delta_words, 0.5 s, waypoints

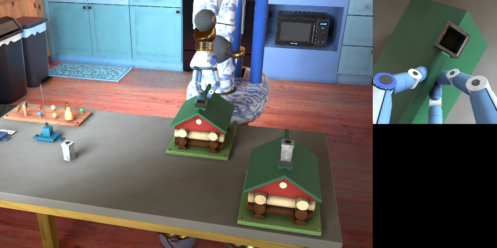R 55 543 1321, -3 93 -36, -98 4 19, 10, tips 0 -19 147, 8 6 144, -8 6 144. Base. Camera 710, 0 44 90, 100 0 0

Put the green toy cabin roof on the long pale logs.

R right 0 open 28t500489499i515508502m485508502 B500500500
